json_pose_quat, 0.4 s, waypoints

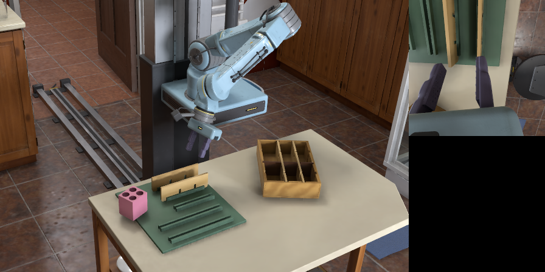R 482 -319 124, 10 -44 -89, -98 -21 0, 44. Base. Camera 1752 -1091 1029, -73 47 -50, 53 85 3
{"arm": {"position": [0.482, -0.319, 0.124], "rotation": [0.144, 0.758, -0.610, 0.182], "gripper": 0.044}, "base": [0.000, 0.000, 0.000]}

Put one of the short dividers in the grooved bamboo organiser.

{"arm": {"position": [0.461, -0.352, 0.109], "rotation": [0.161, 0.690, -0.686, 0.164], "gripper": 0.047}}
